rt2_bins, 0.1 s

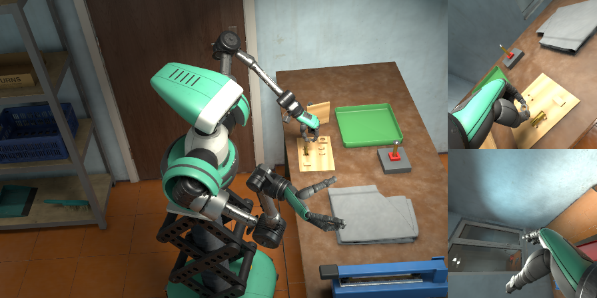R 514 -365 565, 96 23 17, 28 -88 -39, 96, tips 15 -12 123, 21 106 124, 4 106 125, -13 107 122, -28 104 102. L 343 397 94, -1 0 -100, -100 -2 1, 6, tips 15 -33 125, 15 -62 126, 7 -45 62, -10 -42 56, -22 -42 51. Base. Camera 565 -1276 1574, -26 70 -67, 96 26 -10

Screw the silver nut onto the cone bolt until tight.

0 128 128 128 128 128 128 0 128 128 128 128 128 128 128 128 128 128 128 128 128 128 128 127 133 134 129 127 142 255 128 128 128 128 128 128 128 128 128 128 128 128 128 128 128 128 128 128
